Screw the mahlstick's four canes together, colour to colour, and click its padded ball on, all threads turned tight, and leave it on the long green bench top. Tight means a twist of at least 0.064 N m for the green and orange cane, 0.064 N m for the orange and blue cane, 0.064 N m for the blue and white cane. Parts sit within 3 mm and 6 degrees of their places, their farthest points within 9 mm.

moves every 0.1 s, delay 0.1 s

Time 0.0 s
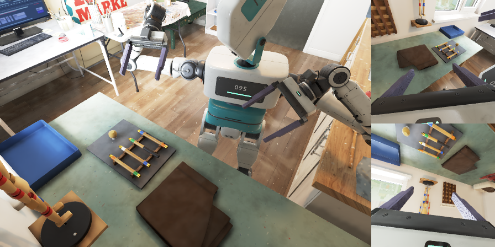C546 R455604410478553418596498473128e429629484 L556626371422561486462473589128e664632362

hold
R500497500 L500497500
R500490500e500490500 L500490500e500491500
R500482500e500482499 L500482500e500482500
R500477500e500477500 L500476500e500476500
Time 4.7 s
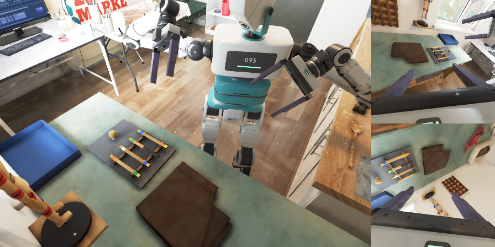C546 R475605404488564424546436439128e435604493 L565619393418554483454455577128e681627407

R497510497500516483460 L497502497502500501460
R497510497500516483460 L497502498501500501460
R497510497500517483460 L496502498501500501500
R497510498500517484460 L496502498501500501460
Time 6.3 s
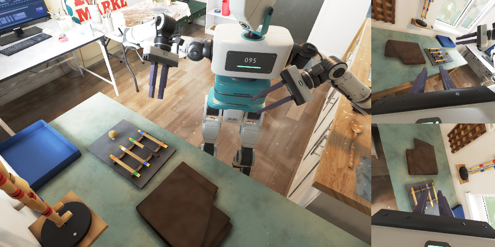C546 R469622401483577438421452461029e434604492 L559623389414550488458446573040e677633406

R497507500499511492500 L498501499501500501500
R499502500500504497500
hold
hold
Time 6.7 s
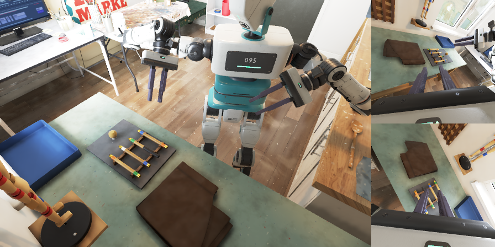C546 R468625400483578440411462476029e434605491 L558623389414549489459444572040e677634406

R498505500500508495500 L499501499501500500500
R496509500499516489500 L497502498
R495511499499519487500 L496503497501500501500
R495512500499519487500 L496502497501500501500
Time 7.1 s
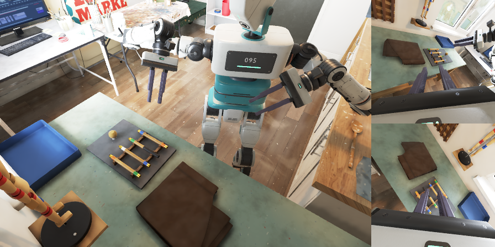C546 R467627400482579442406470487029e434605491 L558624388414550489459444572040e676634405

R496512500499520487500 L497502498502501501500
R495512500499520487500 L497502498
R495511500499520488500 L497503498501500501500
R495511500499520488500 L496502497501500502500
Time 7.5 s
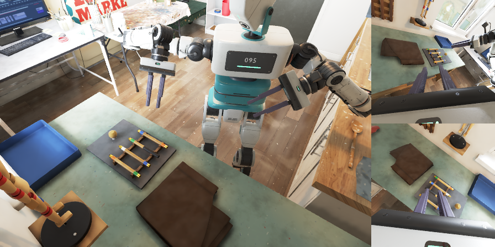C546 R465633400482582446402489517029e434606491 L556625387413549491460441571040e675635405

R495511500499520488500 L497502497502500501500
R495511500498520488500 L497503498502500501500
R495511500498521488500 L497502498
R495512500499521489500 L497502498501500501500
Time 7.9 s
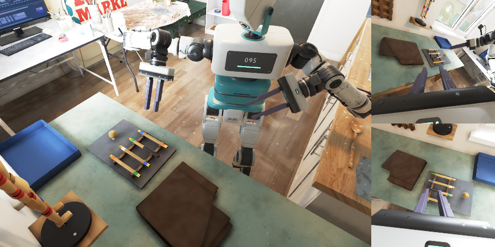C546 R463638400481585450413509549029e434608490 L555626386412547492461439569040e674637405

R495512500499521490500 L497502498502500501500
R495512501498521489500 L496502498
R494511501498521489500 L496502497501500501500
R494511500498521490500 L497502497501500501500
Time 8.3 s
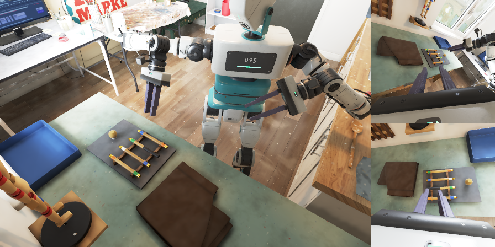C546 R461643400480587454432521571029e434608490 L553627385412546493462437568040e673638405

R495512500498521491500 L498502498502500501500
R495513501499521490500 L497502498502500501500
R494513501498521490500 L497503498
R494513501498522491500 L497503498501500501500
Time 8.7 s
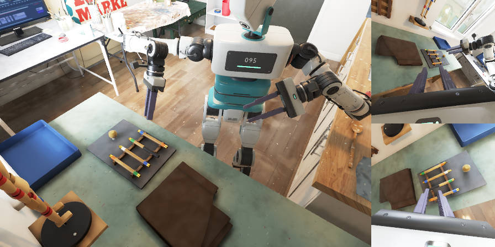C546 R458648401479589459462532587029e434608490 L552628384411545494463435566040e673639404

R494514501498522491500 L497502498502500501500
R493513500498522492500 L498501498502500501500
R492515500498522492500 L497501498502500501500
R492516501498522492500 L497502498502500501500
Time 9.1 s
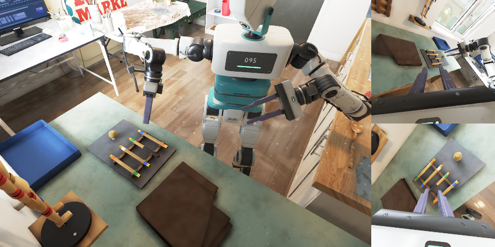C546 R455654401478590463497537593029e434609490 L551629383410544496464433565040e672640404

R492518501498522492500 L498502498502500500500
R491520500498522493500 L498501499503499500500
R489524500498521493500 L498501499504499501500
R487528500498520494500 L499501499504498501500
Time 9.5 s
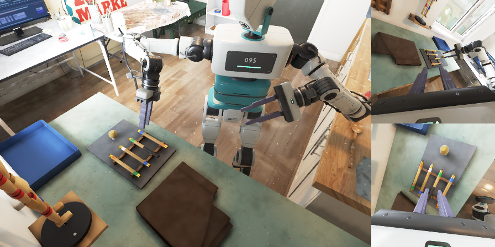C546 R452662401477592468532538587029e434609489 L550629383410544497464430562040e671641404

R487531499498514496500 L499501499504498500500
R488529498499507498500e500515502 L500500500505498500500
R492522497499503499500e499505501 L500500500504498500500
R495513498 L500500500503498500500
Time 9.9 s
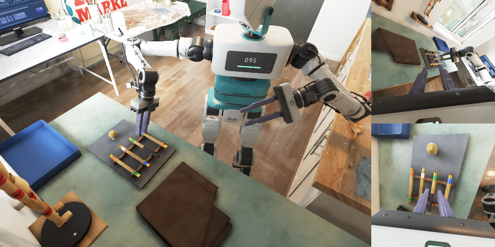C546 R446675401477593471553537577029e434616490 L549630382410543497463426556040e670641404

R498506499
hold
hold
hold
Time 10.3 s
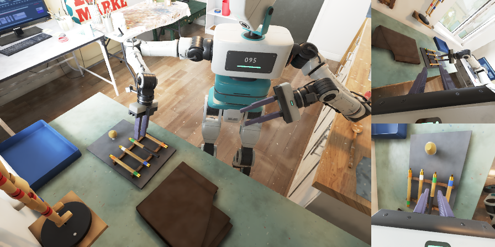C546 R445678400477593471553537576029e434617490 L549630382410543497462425554040e671641404

hold
R500504498
R499509496
R497515495501500500500
R496520494e500476490
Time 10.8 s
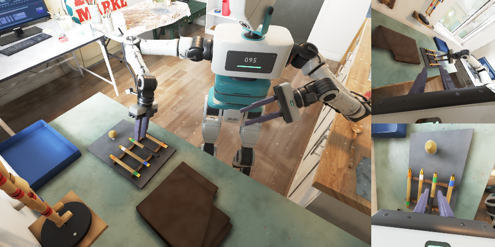C546 R444681399477593471553537576029e434614489 L549630382410543497462425554040e670641404

R496520493
R496516494
R497510496
R499506498
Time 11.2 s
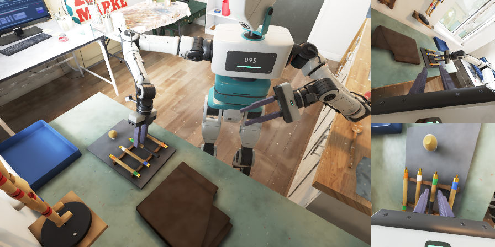C546 R443689397477593472553537576029e434604484 L549630382410543497462425554040e670641404

R500503499
hold
hold
R500500500500500499480
hold
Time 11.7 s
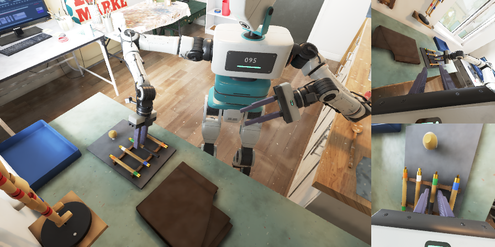C546 R442690396477593471553537576029e434603483 L549630382410543497462425554040e670641404

hold
hold
hold
hold
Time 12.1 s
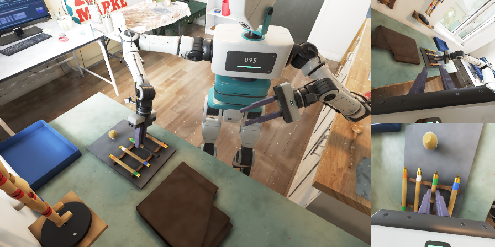C546 R442690396478593471553536576014e434603483 L549630382410543497462425554040e670641404

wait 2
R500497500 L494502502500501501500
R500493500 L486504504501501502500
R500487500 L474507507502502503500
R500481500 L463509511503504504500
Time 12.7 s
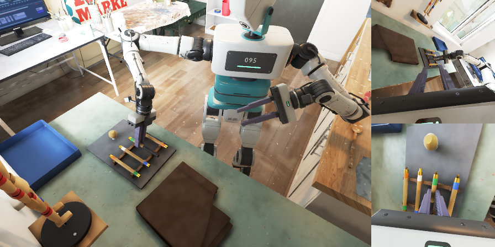C546 R442688396477593471553537576014e434604483 L545631383409541498464423553040e669642403

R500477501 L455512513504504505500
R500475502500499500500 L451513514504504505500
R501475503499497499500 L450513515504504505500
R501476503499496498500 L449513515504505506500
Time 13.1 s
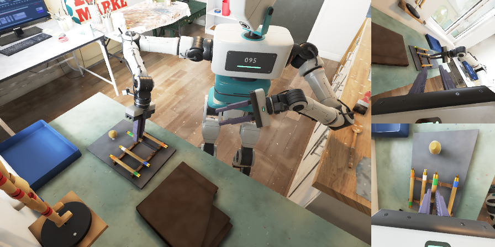C546 R442677397478593471552537577014e434607487 L525636389407535507473418551040e654649399

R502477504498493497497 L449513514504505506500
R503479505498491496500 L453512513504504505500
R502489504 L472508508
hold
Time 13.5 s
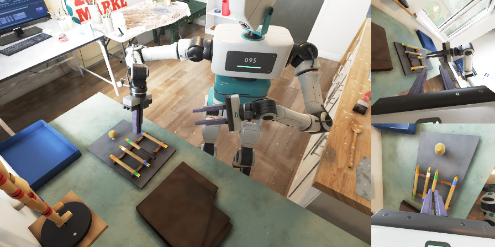C546 R444668398486593466546537581005e435626491 L504641396405527516483414547040e637655399

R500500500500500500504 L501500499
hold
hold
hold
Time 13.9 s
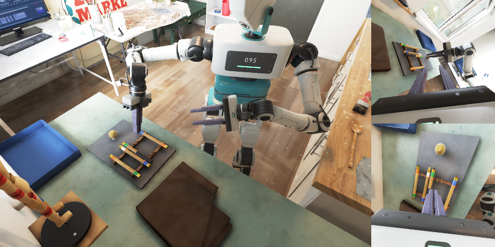C546 R443668399487593466546536581005e435627491 L504642396405527515483414547040e635656399

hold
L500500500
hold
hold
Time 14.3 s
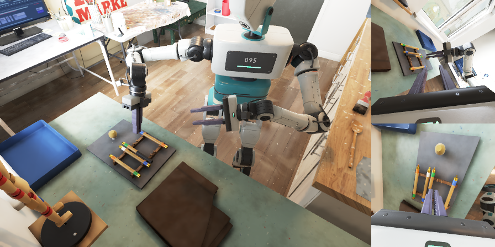C546 R443668399487593466546536581006e435627491 L504642396405527515483414547040e635656399

hold
R501506500500500500517
R501513499498501501500
R501519497493503505500
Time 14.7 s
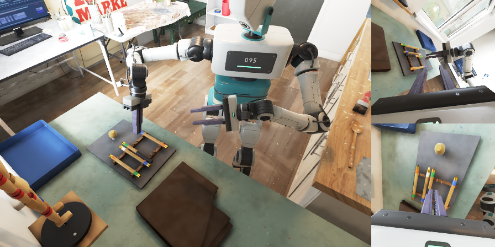C546 R444670398486593466546537581006e435628491 L504642396405527515483414547040e635656399

R500521495489504510500
R498518494486506512500
R497513494484506513500
R497509495485505511500
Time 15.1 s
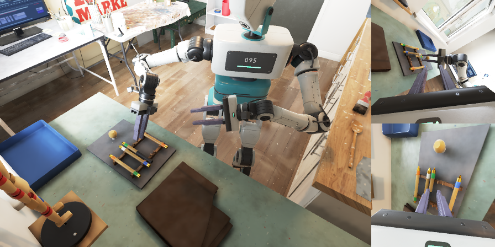C546 R443678396471583452545556569023e439641496 L504642396405527515483414547040e635656399

R497506496488504509500
R497505496493503506500
R498505496496501503500e502502503
R498504497e500499501
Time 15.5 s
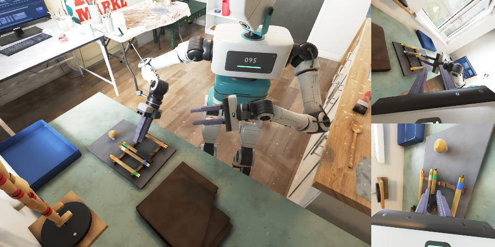C546 R442681394459570442541571558023e445650502 L504642396405527515483414547040e635656399

hold
R500500500
hold
R500501500
R497505497
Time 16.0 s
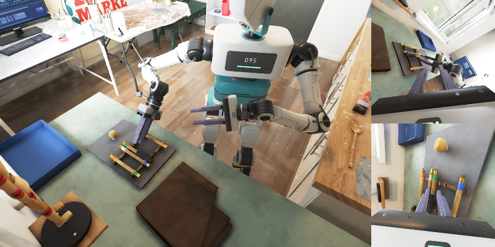C546 R442681394459570441540572557023e445650503 L504642396405527515483414547040e635656399

R495509493
R492513489
R491514487
R493512489
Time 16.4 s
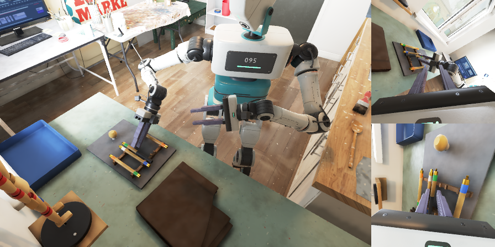C546 R439686391459570441540572557023e445650501 L504642396405527515483414547040e635656399

R496508494
R498504497
hold
hold
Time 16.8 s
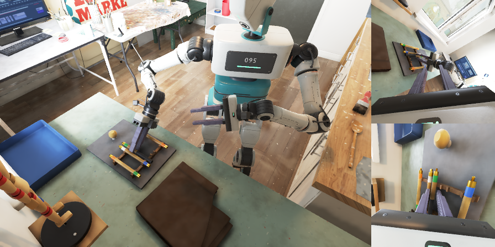C546 R438689388459570441540572557023e445652499 L504642396405527515483414547040e635656399

R500499501500500500485
hold
R500500500
hold
hold
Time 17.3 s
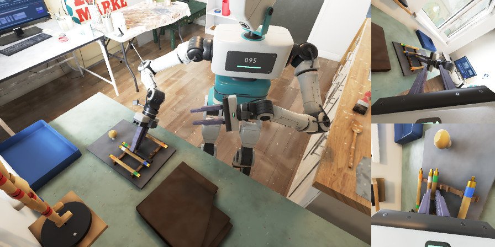C546 R438689388459570441540572557013e445652499 L504642396405527515483414547040e635656399

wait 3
R500494500e497494498 L501502496500500501500
R500485500e495491496 L503504491501500502500
R502472499501500500500e492488492 L506507483502499504500
R506462498502498499500e489482487 L508510476502499505500
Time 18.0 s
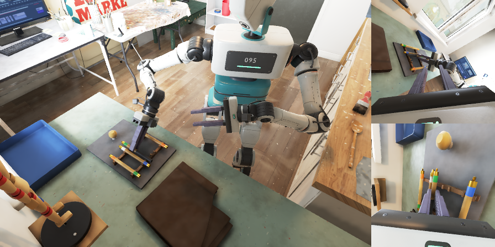C546 R438686388459570441540572557013e444650499 L505642394405526515484413547040e635657400

R513460497506493496500e485471483 L509512474502500506500
R520464496510488493500 L508511475502500506500
R522472496511486493500 L506509480502499505500
R522480497510486493500 L504507485502499504500
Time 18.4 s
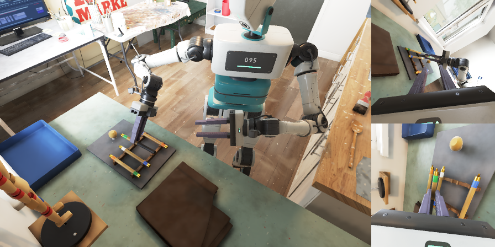C546 R443670387468577444538564567013e438638492 L508647383403517515491411544040e637662404

R522484497509488493500 L503505488
R522487497508489493500 L503504492501500501500
R524488496507489493500e503518473 L502502494501500501500
R529488494506488493500e506523466 L501502496
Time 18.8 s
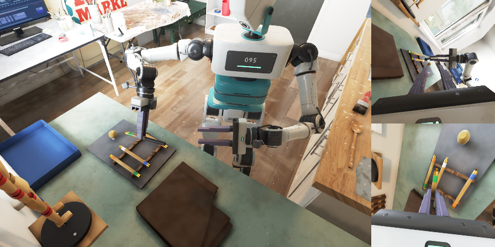C546 R452662386486587452530550581013e434627485 L510649378402513515495409542040e636664406

R537487492506488494500e508518459
R544486492505490494500e510512456
R541489492503494496500e510506462
R532493493e506499475
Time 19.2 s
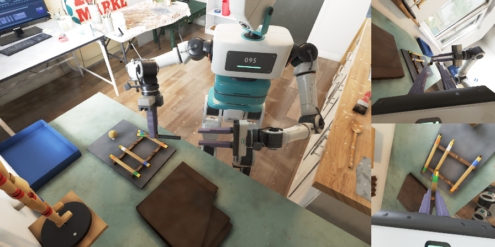C546 R468657383503591459520540590013e438635468 L510650377402512515495409541040e636665406

R521496496e503495486
R513498498e502496492
R506499499e500498498
hold
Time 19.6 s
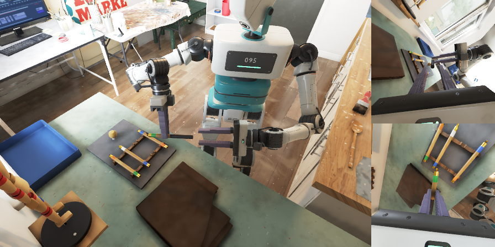C546 R479655381504592460518538590013e440634459 L510650377402512515495409541040e636665406

hold
hold
R502500500 L498500500
R505499500 L495501501
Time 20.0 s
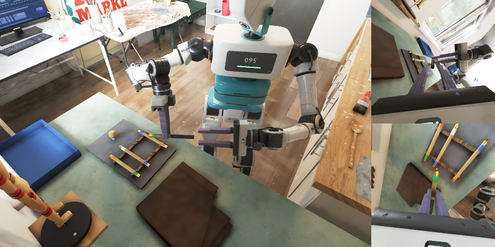C546 R479655381505591460519539590013e439634460 L510650377402512515495409541040e636665406

R510499499 L491501501
R513498499e502496492 L488501502
R515498498500500499500e501493493 L486501502500500501500
R516498498e503495490 L486502502
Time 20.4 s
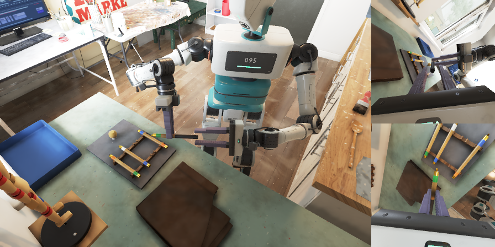C546 R484654380505592460519539590013e440633456 L505650378402512515496409542040e632664406

R516498498e504498489 L486502502
R514498498e503498491 L488501502
R510498499e501496495 L491501502
R507499499e500495497 L494501501
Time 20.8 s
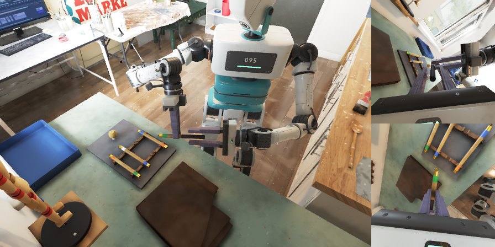C546 R490653379505591460519539590013e442631452 L500651378402511515496409541040e628664405

L497501500
hold
L500500500
L500500500500500500460
hold
